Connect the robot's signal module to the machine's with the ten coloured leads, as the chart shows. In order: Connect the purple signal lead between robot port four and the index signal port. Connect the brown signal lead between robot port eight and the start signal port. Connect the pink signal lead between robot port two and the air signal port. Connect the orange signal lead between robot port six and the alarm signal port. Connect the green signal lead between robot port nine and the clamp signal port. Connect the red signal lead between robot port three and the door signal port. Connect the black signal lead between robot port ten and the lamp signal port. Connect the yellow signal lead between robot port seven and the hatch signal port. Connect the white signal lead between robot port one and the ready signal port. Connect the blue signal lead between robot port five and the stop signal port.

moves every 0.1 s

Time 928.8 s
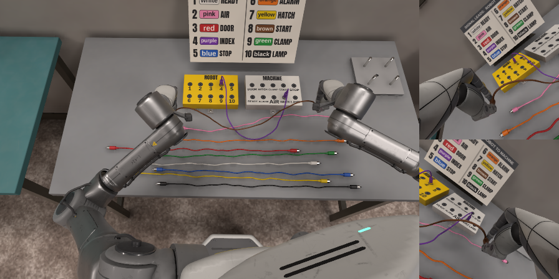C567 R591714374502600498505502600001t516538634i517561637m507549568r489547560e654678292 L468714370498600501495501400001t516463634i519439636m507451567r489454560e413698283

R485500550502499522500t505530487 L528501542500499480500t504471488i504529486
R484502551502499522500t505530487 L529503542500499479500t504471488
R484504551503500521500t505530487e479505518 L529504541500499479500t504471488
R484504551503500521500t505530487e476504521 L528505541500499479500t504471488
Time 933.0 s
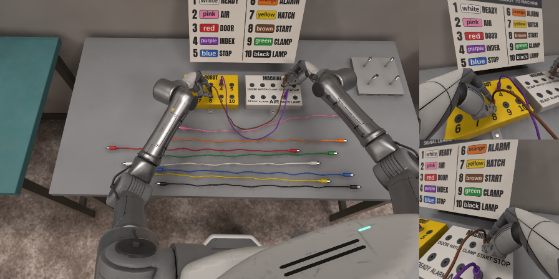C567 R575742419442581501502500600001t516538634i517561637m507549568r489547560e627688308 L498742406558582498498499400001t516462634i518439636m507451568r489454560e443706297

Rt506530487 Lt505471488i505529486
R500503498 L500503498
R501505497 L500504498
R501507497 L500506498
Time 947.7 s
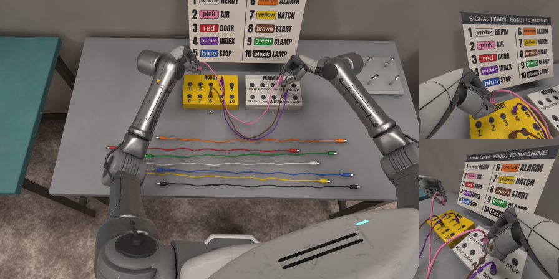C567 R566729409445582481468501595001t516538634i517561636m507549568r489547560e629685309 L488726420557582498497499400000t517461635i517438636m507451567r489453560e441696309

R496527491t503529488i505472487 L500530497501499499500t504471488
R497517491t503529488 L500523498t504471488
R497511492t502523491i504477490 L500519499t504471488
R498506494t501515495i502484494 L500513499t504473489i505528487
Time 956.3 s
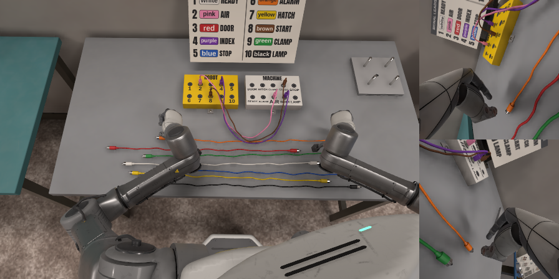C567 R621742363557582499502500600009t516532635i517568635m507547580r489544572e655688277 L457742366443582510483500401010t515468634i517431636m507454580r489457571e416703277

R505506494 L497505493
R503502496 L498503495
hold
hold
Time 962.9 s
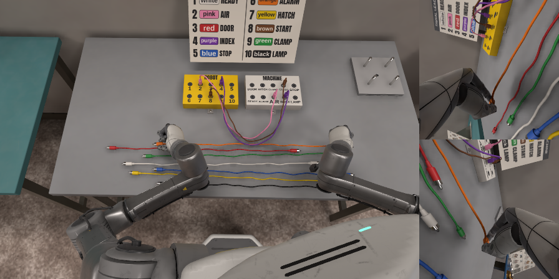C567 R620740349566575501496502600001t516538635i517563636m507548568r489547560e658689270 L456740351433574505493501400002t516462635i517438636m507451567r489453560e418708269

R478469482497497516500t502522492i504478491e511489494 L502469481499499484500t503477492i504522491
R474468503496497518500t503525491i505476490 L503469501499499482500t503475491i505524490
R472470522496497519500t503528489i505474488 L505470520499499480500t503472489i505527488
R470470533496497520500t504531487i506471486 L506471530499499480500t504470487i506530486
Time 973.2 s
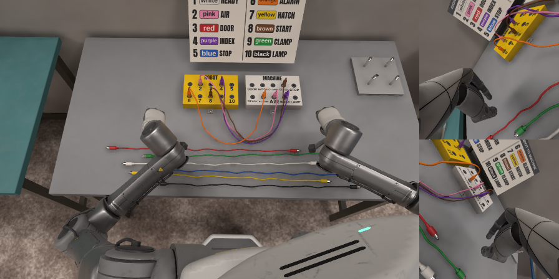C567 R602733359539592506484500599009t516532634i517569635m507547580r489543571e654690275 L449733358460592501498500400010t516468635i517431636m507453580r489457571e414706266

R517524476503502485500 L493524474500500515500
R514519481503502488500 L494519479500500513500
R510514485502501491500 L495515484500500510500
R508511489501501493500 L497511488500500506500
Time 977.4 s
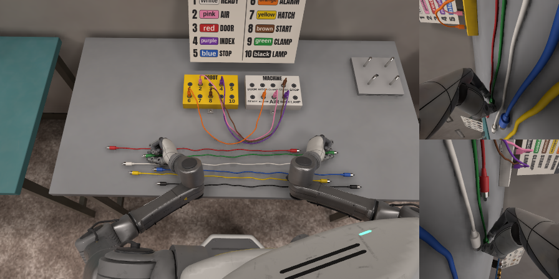C567 R611757349582558502498500600001t516538635i517561635m507548572r489544563e639704274 L444757346418557498503501400000t516462635i517438636m507452570r489455562e424713263

R500501499t503531487m500500497 L500501499t503471488r500499499
R500499499t503531487m500500497r500501498 L500498499t503471488r500498499
R500493500500500501500t503531487m500501497 L501493500t503471488
R499486500500500502500t503531487r500502499 L501486500500500498500t503471488e495496504
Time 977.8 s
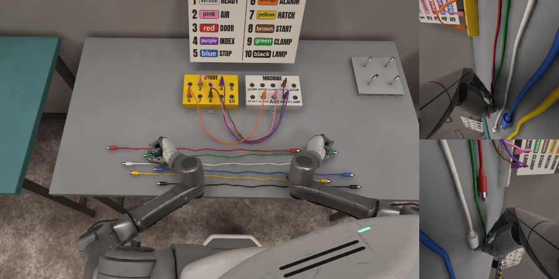C567 R611755349581558502498500600001t516538635i517561635m507549568r489546560e639704273 L444755347418558498503500400001t516462635i517438636m507451568r489453560e424713263

R498479501500499505500t503524491i504480492 L503479501499501495500t502478492i504523491
R496476503499499508500t501516495i502487496 L505475503499502492500t501486496i502515495m500500499
R496477505499499508500t501516495 L506477504499502492500t501484495i501517494
R496482505499499507500t502519494i501483493 L505483504499501493500t502481494i501520492
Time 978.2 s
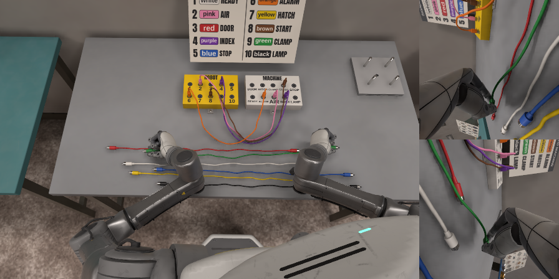C567 R610747351575566502496501600001t516538635i517563636m507549567r489547560e642702274 L447747348424566499500498400002t516463635i517438636m507451567r489453560e421711264

R498489503499499505500t501516495i502484494e506494504 L503490502499501495500t502478492i504522491
R499495501t501515495i502485494 Lt502485495i503515494
Rt502515495 L500498499t502485495
Rt502516495 Lt502485495
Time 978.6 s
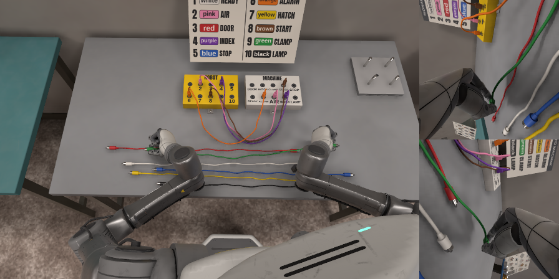C567 R609745352573569502496502600001t516538635i517562636m507549567r489547560e644700274 L447745349427568499500498400002t516462635i518438636m507451567r489453560e421711264

Rt502516495 Lt502485495
Rt502515495
Rt502515495 L500500499
R500501499t502515495 L500501500
Rt502516495
R500500499t502516495
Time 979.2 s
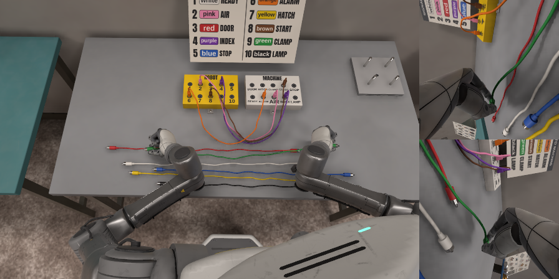C567 R609746352573569502496502600001t516538635i517562636m507549567r489547560e644700274 L447745349427568499500498400002t516462635i518438636m507451567r489453560e421711265

Rt502515495
Rt501515495
R500498500500500501500t501515495 L500498499500500499500
R498493503500500503500t501516495 L502494502500500497500
R496487507499499505500t501516495 L505487506499501495500
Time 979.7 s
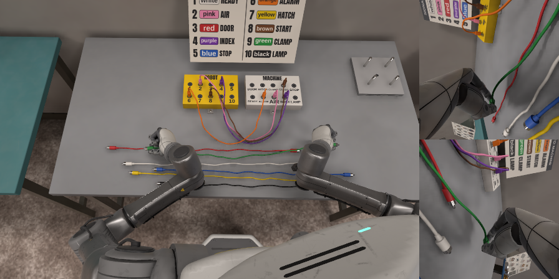C567 R609744353571570502496502600001t516538635i517562636m507549567r489547560e644700275 L448744350428570499500498400002t516462635i518438636m507451567r489453560e421711265

R492479513498498509500t501516495 L511479512499502491500
R488474519498498512500t501516495 L516474517498502487500
R485471526498498516500t502517494i503484494 L520470522498503484500e507497524
R483470530497497518500t501515495i502485495 L523470526497503482500e509496528
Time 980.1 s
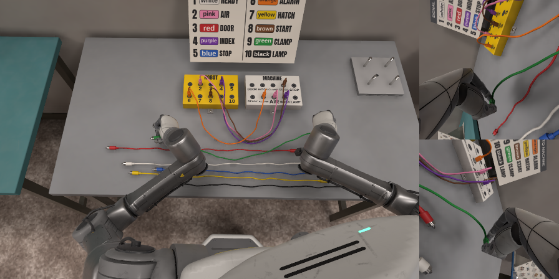C567 R603734362557582502492504600001t516538635i517562636m507549567r489547560e644697279 L455734357442582499495495400002t516462635i518438636m507451567r489453560e423710271

R482471532497497520500t502517495i503484494 L525471528497504481500t503484494i502517494
R481472533497497520500t502520494i504481493e496488524 L525473529497504480500t503485495i502515495
R481474532497497520500t502522492i504478491e495488524 L525474528498504480500t503482494i502518493
R481474532497497520500t502525490i503475489 L525475528498503480500t503480493i503521492
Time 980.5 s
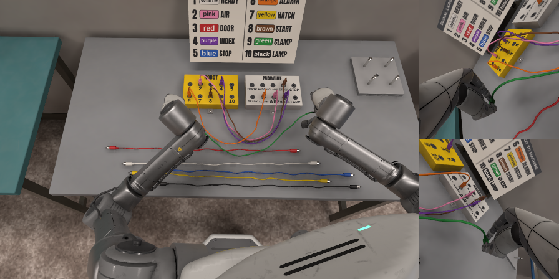C567 R594724376532595499486506599001t516538635i518562636m507549567r489547560e643693289 L467724369467594497488492401001t516462634i517438636m507451567r489453560e428708282

R481477533497497520500t503527489i503473487 L525477529498503480500t504477491i504524490m500500501
R481481534497497520500t503530488i504470486 L525481529498504480500t504474490i505526489
R481485535497497520500t503529488 L525486530498504480500t505472489i505529487
R481489535497497520500t503529488 L525490530497504480500t505471488i503530485
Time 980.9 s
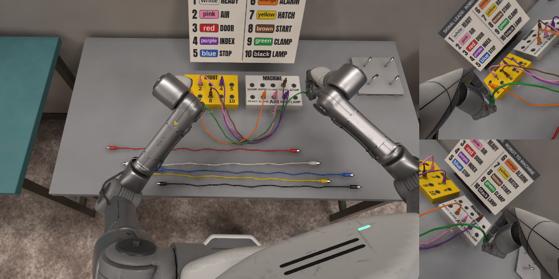C567 R585717390505600494480506598000t517539635i518562636m507549567r489547560e639689298 L479718382494600493481492402001t517462634i517438636m507451568r489453560e436706293

R481494535498498519500t504530488 L526494531497503480500t505471488i506530486
R480498535498498520500t504530488 L526497531498503480500t505471488i506530486
R480499535498497520500t504530488 L526499531498503480500
R480500535497497520500t504530487 L526500531498503480500
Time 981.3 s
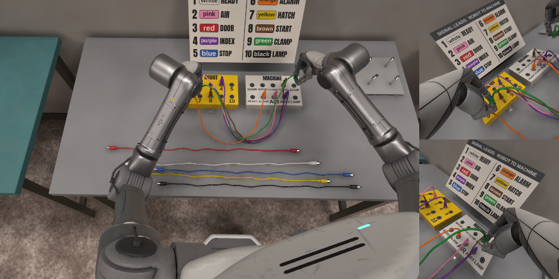C567 R576716405478597490475504597001t517539635i518562636m507549567r489547560e632687306 L491716395521597487474493404001t517462634i517438636m507451568r489453560e443703301

R480501536497498519500t504530487 L526501531498503480500
R480504536497498519500t504530487 L526504531499503480500
R481512534498498519500t504530488i505471486 L526513529499503481500
R483522530498498518500t504529488 L524523526498503482500
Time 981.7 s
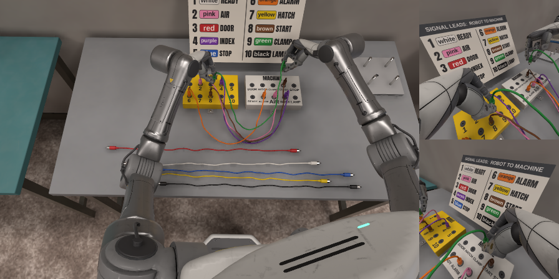C567 R567719420453587484470502595000t517539635i517562636m507549567r489547560e621682316 L503720407546587482467498406001t517462634i517438636m507451568r489453560e451699309

R489533518499499513500t504529487 L517533516499502487500
R495538506500500507500t504530487 L509537506500500493500
R500536496t504530488 L504536496501499497500
R501528491500500501500t504529488 L503528492501499499500
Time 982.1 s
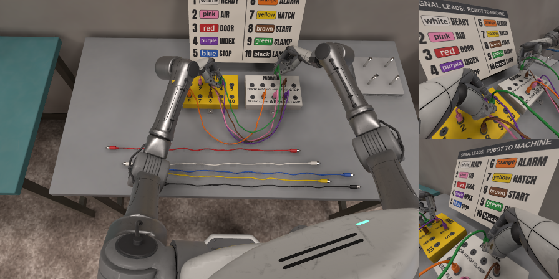C567 R565731423444581482469499595000t517539635i517562636m507549567r489547560e611681321 L508732410554582480466500406001t517462634i517438636m507451568r489453560e456699310

R501519489t504529488 L503520490t503471488
R500513490t503522492i504478491 L503514490500500500500t503474490i505527488
R499508492t502514495i503485494 L502508492t502482494i504519493m500500499
R500504493t502514495 L501504494t501486496i502516495
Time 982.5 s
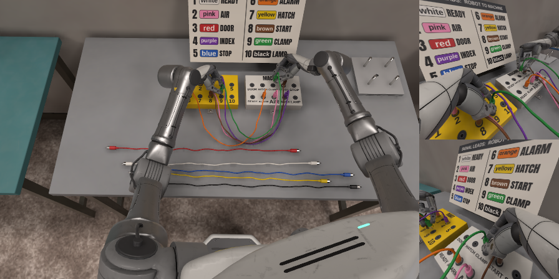C567 R565738420444581482469499595001t516538635i517562636m507549567r489547560e611685318 L509738407554581480466500406001t516462634i518438636m507451568r489453560e457702307

Rt502515495 Lt501486495i501516494
R500499497t502516495i502486495 Lt502485495
Lt502484495i503516494
Lt502484495
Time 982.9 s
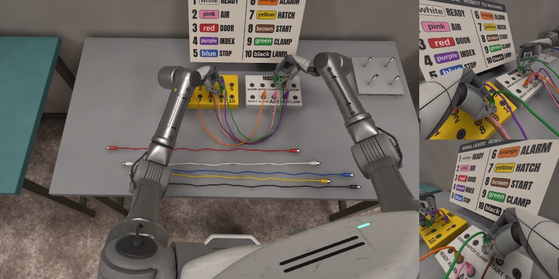C567 R565738419444581482469499595002t516537635i518562636m507549567r489547560e611685318 L509739406554582480466500406002t516463635i517439636m507451567r489453560e457703306

Lt502484495
Lt502484495
L500499498t502484495
R499497497 Lt502484495m500500501
Lt502484495
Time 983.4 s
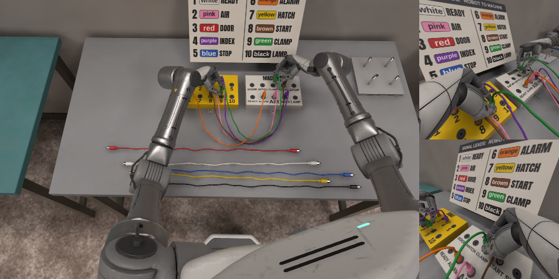C567 R565738419444581482469499595002t516537635i518562636m507549567r489547560e611686318 L509739406554582480466500406002t516463635i518439636m507451567r489453560e457703306

L500498498t502484495
Lt502484495
Lt502484495
Lt502484495
R500500498 L500500499t502484495
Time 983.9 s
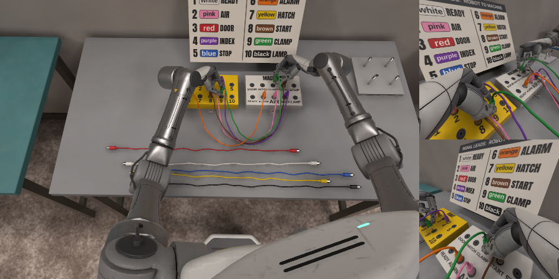C567 R565738419444581482469500595002t516537635i518562636m507549567r489547560e611686317 L509739406554582480466500406002t516463635i518439636m507451568r489453560e457703306

R500504499499500500500 L500503499t502484495
R499506499 L501504499t502484495
R499505499 L501504499t502484495
R499503499 L500504499t502484495
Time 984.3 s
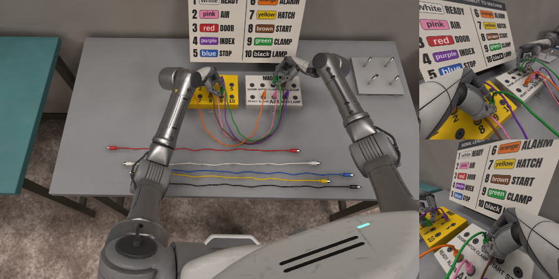C567 R565741419444581481469500595002t516537635i518562636m507549567r489547560e610685318 L509740406554582480466500406002t516463635i518439636m507451568r489453560e457703306

R500502499 L500504498t502484495
R500503498t502517495 L500504498t502484495
R500504498t502517495 L500504499t502482495i503517494e497496504
R499503498t502518494i502485494 L500504499t502480493i503520492e496496504
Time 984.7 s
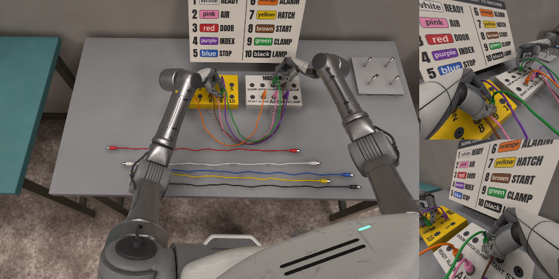C567 R565742419444581481469500595001t516538635i518562636m507549567r489547560e609685319 L509742406554582481466500406002t516463635i518439636m507451568r489453560e457703306

Rt502520493i502482493 Lt502477492i503523491
Rt503523491i503479491 Lt503474490i504526489
Rt503526490i504477490 Lt503472489i504528487
Rt503528489i505474489 L500502499t504469487i503531485
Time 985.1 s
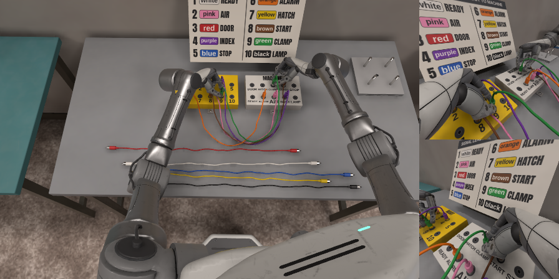C567 R564742419444581481469500595001t516538635i517562636m507549567r489547560e608684319 L509742406554582481466500406001t516463635i518439636m507451568r489453560e456702306

Rt503531487i505472487 Lt504469487
Rt504531487 Lt504469487
R500503498t504531487 L500503499t504469487
R501505498t504530487 L500505499t504469487
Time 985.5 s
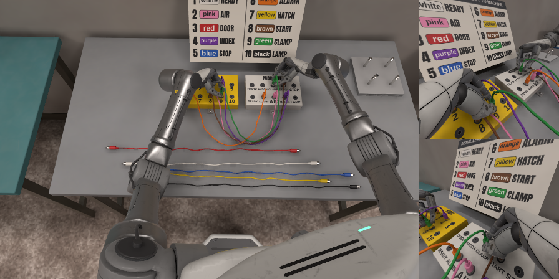C567 R564742419444581481469500595000t517539635i518562636m507549567r489547560e608685319 L509742406554582481466500406001t516462635i518439636m507451568r489453560e456702306

R501506498t504530487 L500507499t504469487
R500508498t504530487 L500509499t504469487
R500509498t504530487 L500510499t504469487
R500510498t503530487 L500511499t504469487
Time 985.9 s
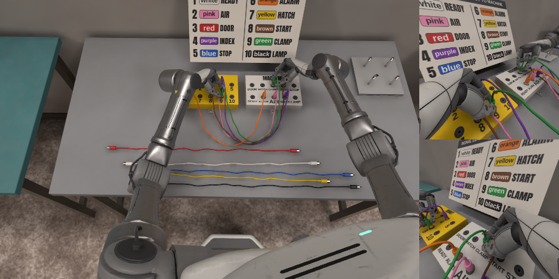C567 R565743419444581482469500595000t517539634i518562636m507549567r489547560e607684320 L509743406555582481466501406001t516462635i518439636m507451568r489453560e456702307

Rt503530487 Lt504469487
Rt503530487 L500510499t504469487
R499507499t503530487 Lt504469487
Rt503530487 Lt504469487
R500504498t503530487 L500505499t504469487
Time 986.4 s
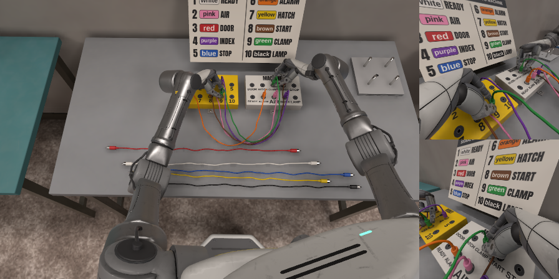C567 R565744419444581482469500595000t517539635i518562636m507549567r489547560e607684320 L509744406554582481466501406001t516462635i518439636m507451568r489453560e457702307

R500502498t503530487 L500503499t504469487
R500501498t503530487 L500502499t504469487
Rt503530487 Lt504469487
Rt503530487 Lt504469487
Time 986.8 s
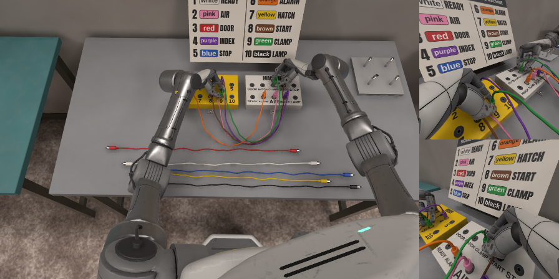C567 R565744419444581481469500595000t517539635i518562636m507549567r489547560e608684320 L509743406554582480466500406001t516462635i518439636m507451568r489453560e456702307

Rt503530487 Lt504469487
Rt503530487 Lt504469487
Rt503526489i504475488m500500501r500499501 Lt503473489i505526487m500500501r500501501
Rt501513495i501488495m500501504r500498505 Lt501486495i502512494m500499504r500502505
Rt499498499i499502499m500499506r500498506 Lt500501499i500497499m499500507r500503509
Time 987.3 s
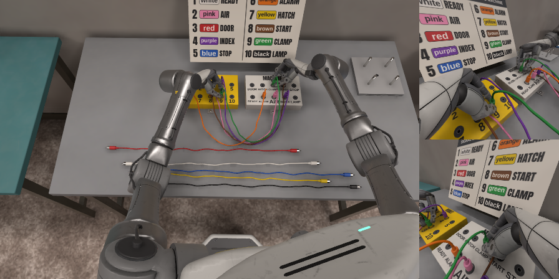C567 R565744419444581481469500595001t517538635i517562635m507549569r489546562e608684320 L509743406554582480466500406002t516463635i517439636m507451569r489454562e456702307

Rt499494500i499506500m500499507r500497508 Lt499505500i499493500m500501506r500501507
Rt499494500i499507500m500499505r500499507 Lt499505500i499492500m500501504r500501507
R500500498t499494500 Lt499504500i499494500m500500502r500501506
Ri500502500m500500502r500500502 Lt500503500i500498500m500500502r500501505
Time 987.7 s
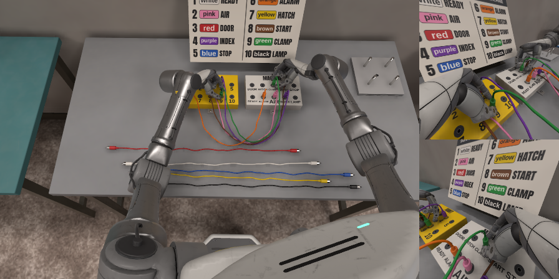C567 R565744419444581481469501595010t515532634i516569635m507548576r489544571e608685319 L509744407554582480466500406011t516468634i517431635m507452576r489457573e456702306

Rm500500502 Lm500500502
Ri500499500m500500502 Lm500500502
Rm500500502
R501496498 L498495499m500500502r500500499
R503490498t500500501m500499502 L496489499m500501501
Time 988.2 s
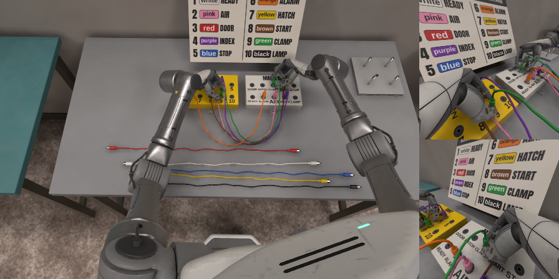C567 R565744419444581481469501595011t515531634i517569635m507548579r489543572e608685319 L509744406554582480466500406011t515469634i517431636m507452579r489457574e456702306

R507482498t500501500 L492479499t500499500m500501501r500500498
R510474498 L489470498
R510470498500501498500t500502500 L485462498501499503500r500500498
R509470497501501495500 L484459497501498508500r500500499
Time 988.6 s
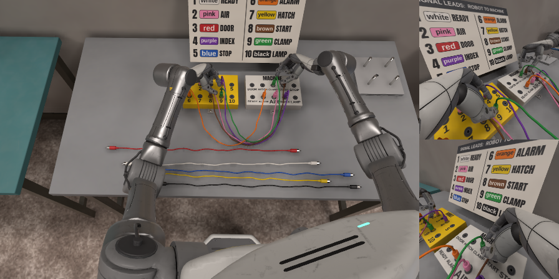C567 R568737419444581482469500595010t515532634i517569635m507547580r489543572e614685317 L506735406554582481466500406010t515468634i517431636m507453580r489457572e452702306

R509469494502502490500 L477460492502497513500
R511466491502503486500e523494494 L468464486502497515500
R509467482502504484500e525497491 L459474478503497517500
R507473472503503483500e523502486 L455487473503497517500
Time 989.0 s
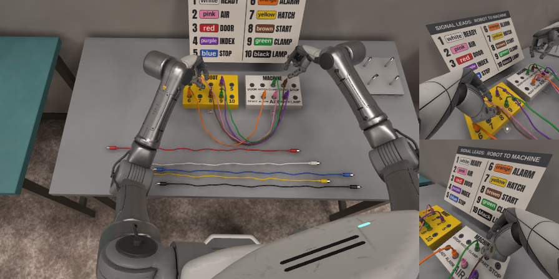C567 R573723416460591486474503597009t516533635i517569635m507547580r489543572e624684313 L492719402536592487472498404010t516468634i517431636m507453580r489457571e443701304

R505485463503503483500 L453498470502497517500
R502494459503503483500 L453501469502497517500
R500501457502504483500 L453503469502496517500
R499503457502504483500 L453504470502496517500
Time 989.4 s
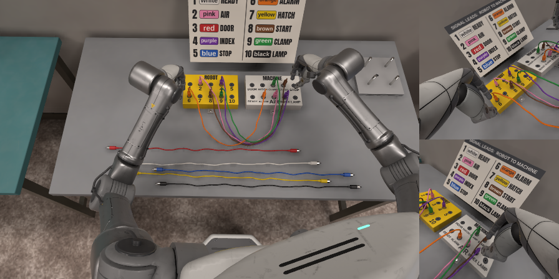C567 R575719401483598493481504598009t516533635i517569635m507547580r489543572e632689304 L472719390514599493478496403010t516468634i517431636m507453580r489457571e430703293

R498505458502503482500 L453505470502496517500
R498507458502503482500 L453505469502497518500
R498510458501504482500 L453508470502497518500
R499513459501504482500 L454511470502496518500
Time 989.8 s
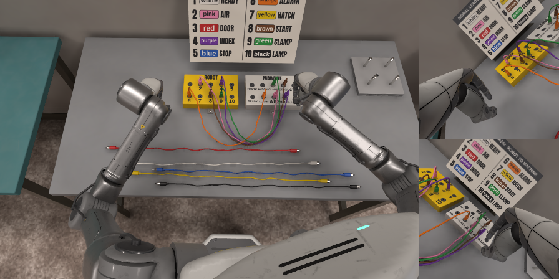C567 R576722384507600497488504599009t516533635i517569635m507547580r489543572e633694297 L451721379490599497484496401010t516468634i517431636m507453580r489457571e419703281

R499517460501504482500 L455517470502496517500
R498520462502503482500 L456521471502496517500
R498524464502503482500 L457525472502496518500
R499526466502504482500e489511493 L459527473503496518500
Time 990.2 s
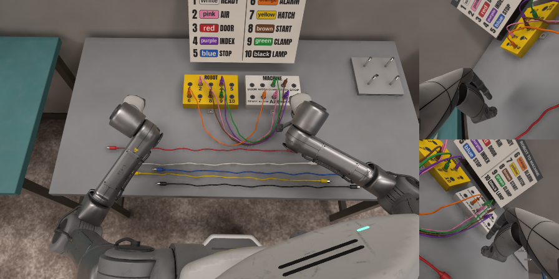C567 R576729369530595500494502600009t516533635i517569635m507547580r489543572e631699292 L432729368467594500491496400010t516468634i517431636m507453580r489457571e411704266

R499526468501504482500e488511494 L462526475503497517500
R499524471501503484500e487510495 L466523477502497515500
R499521475501503486500e488510495 L472519481502497512500
R500517480501503489500 L477516485502498510500
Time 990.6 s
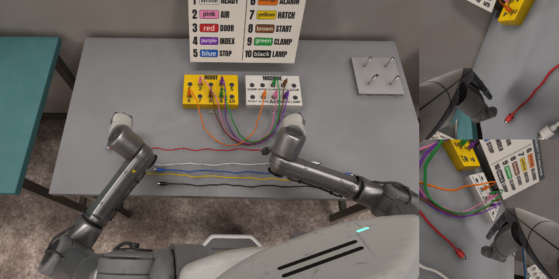C567 R576738357551586500499500600009t516533635i517569635m507547580r489543572e627704289 L417739359448586501496499400010t516468634i517431636m507453580r489457571e408704253

R500513484501502492500 L483512488501498508500
R501510488500501494500 L488509490501499506500
R501507491 L492505493
R501504494 L494503495
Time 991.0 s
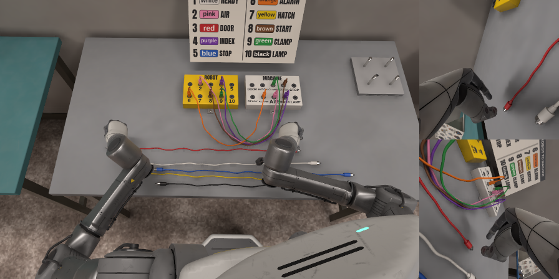C567 R577742352558581500501500600009t516533635i517569635m507547580r489543572e625706287 L410743355441581502498500400010t516468634i517431636m507453580r489457571e407704248

R500502495500500500500 L497501497
hold
R501500499
hold
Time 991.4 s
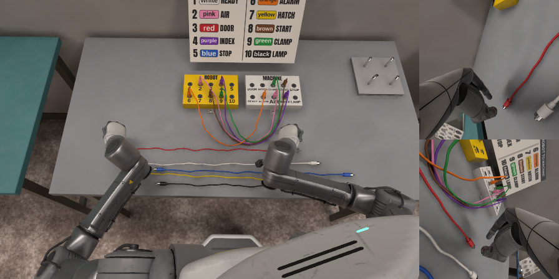C567 R576743351558581500501500600009t516533635i517568635m507547580r489543572e625706286 L409743354441581502498500400010t516468634i517431636m507453580r489457571e407703247

hold
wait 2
R502500499 L502498499
hold
hold
